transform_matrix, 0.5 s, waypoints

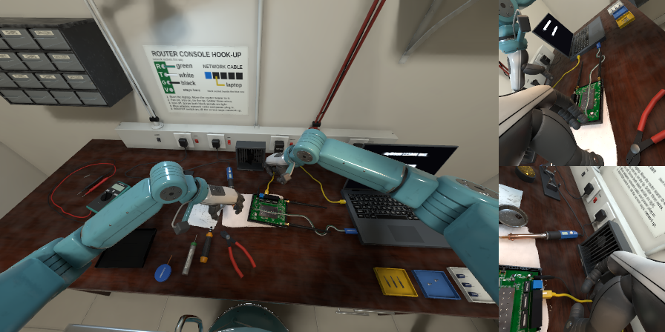R 553 -69 848, -5 -11 -99, 75 65 -11, 10, tips 17 29 106, 18 65 108, 7 43 74. L 403 87 852, 0 0 -100, -46 89 0, 49, tips 13 -14 126, 21 -77 126, 4 -78 125. Base. Head 3 47. Camera 163 5 1325, 68 4 -73, 6 -100 0
right matrix: -0.658 0.752 -0.051 0.553 0.752 0.651 -0.106 -0.069 -0.046 -0.108 -0.993 0.848; gripper: 0.010; thumb: 0.017 0.029 0.106; index: 0.018 0.065 0.108; middle: 0.007 0.043 0.074
left matrix: -0.888 -0.461 0.004 0.403 -0.461 0.888 -0.001 0.087 -0.003 -0.002 -1.000 0.852; gripper: 0.049; thumb: 0.013 -0.014 0.126; index: 0.021 -0.077 0.126; middle: 0.004 -0.078 0.125
base: 0.000 0.000 0.000
head: 0.060 0.815

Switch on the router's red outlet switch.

right matrix: -0.269 0.963 -0.002 0.554 0.963 0.269 -0.005 -0.108 -0.005 -0.003 -1.000 0.864; thumb: 0.017 0.028 0.106; middle: 0.006 0.043 0.073
left matrix: -0.464 -0.886 0.005 0.416 -0.886 0.464 0.003 0.162 -0.005 -0.003 -1.000 0.880; thumb: 0.013 -0.013 0.126
head: 0.058 0.815
